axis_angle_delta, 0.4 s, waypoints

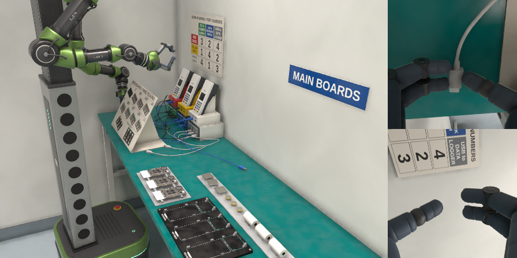R 387 -231 1263, 98 -4 20, -20 1 98, 21, tips 0 -20 129, 12 18 131, -12 19 131. L 290 252 842, 0 0 -100, -34 -94 0, 12, tips 0 19 128, 12 -10 130, -12 -10 130. Base. Camera -409 -1707 1557, 48 79 -38, 85 -52 0

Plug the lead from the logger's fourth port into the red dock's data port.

right position: 0.0 0.0 0.0; gripper: 2.1; thumb: 0.0 -0.1 0.0; index: 0.0 0.0 0.0; middle: 0.0 0.0 0.0
left position: 0.4 1.0 1.1; rotation: 0.80 0.59 0.06 0.2; gripper: 0.0; thumb: 0.0 -0.3 -0.1; index: 0.0 0.2 0.0; middle: 0.0 0.2 -0.1
base: 0.0 0.0 0.0
